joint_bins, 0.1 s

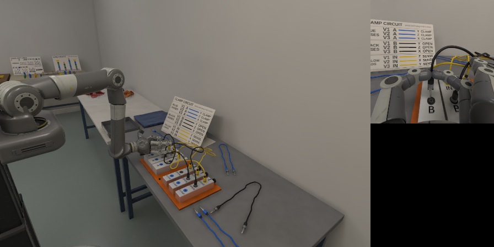R joints -16 82 -2 107 64 -118 136, 689 43 985, 99 -15 -3, -15 -99 0, 0, tips 0 -14 158, 30 97 176, 0 8 161, -30 95 176. Torso joints 991. Base. Camera 68 -924 1619, 58 71 -41, 78 -62 3

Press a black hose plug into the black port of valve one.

128 128 128 128 128 128 128 0 128 128 128 128 128 128 128 128 128 128 128 128 128 128 128 128
